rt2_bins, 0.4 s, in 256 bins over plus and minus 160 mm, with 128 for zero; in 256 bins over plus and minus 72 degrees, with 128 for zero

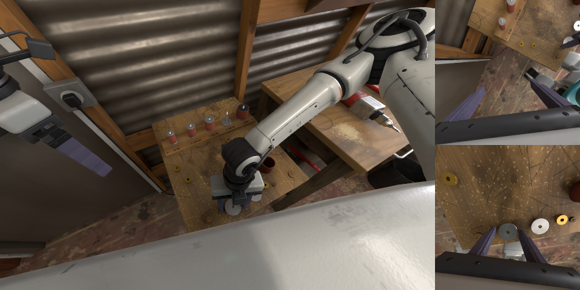R 239 -87 769, -14 1 -99, -9 -100 0, 65. L 370 250 989, 0 0 -100, -64 -77 0, 128. Base. Head -12 55. Camera 141 -15 1276, 56 -12 -82, -21 -98 0

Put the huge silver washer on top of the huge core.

0 128 128 128 128 128 128 172 128 128 128 128 128 128 0 128 128 128 128 128
